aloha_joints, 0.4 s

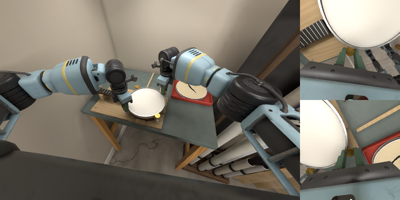R joints 106 -2 -88 43 -95 87 159, 617 -10 73, 0 0 -100, 92 -40 0, 25. L joints 103 41 -88 106 84 -90 -159, 471 183 73, -1 1 -100, -71 -71 0, 25. Torso joints 451. Base. Camera 165 11 500, 65 9 -75, 14 -99 0
[1.806, 0.714, -1.529, 1.858, 1.461, -1.568, -2.783, 0.22, 1.852, -0.042, -1.539, 0.752, -1.662, 1.526, 2.776, 0.23, 0.451, 0.000, 0.000, 0.000]

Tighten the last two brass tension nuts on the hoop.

[1.816, 0.715, -1.549, 1.861, 1.466, -1.555, -2.858, 0.00, 1.848, -0.042, -1.539, 0.748, -1.664, 1.526, 2.860, 0.00, 0.452, 0.000, 0.000, 0.000]
